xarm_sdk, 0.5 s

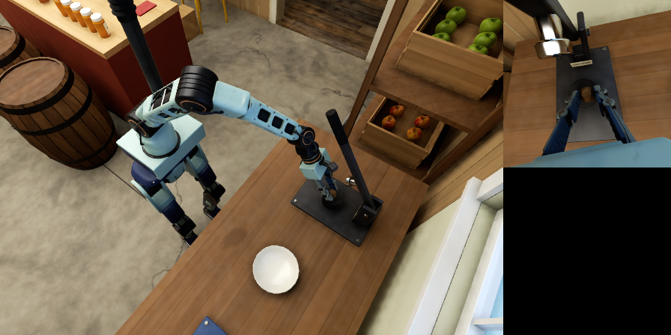R 651 234 108, 53 6 -84, 12 -99 0, 34. Camera 716 -279 1047, -33 39 -86, 80 60 -3
arm.set_servo_cartesian([651.1, 234.0, 107.8, 179.7, -32.6, 7.2])
arm.set_gripper_position(211)

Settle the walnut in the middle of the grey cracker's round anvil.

arm.set_servo_cartesian([662.8, 253.5, 98.6, 180.0, -32.9, 7.1])
arm.set_gripper_position(181)
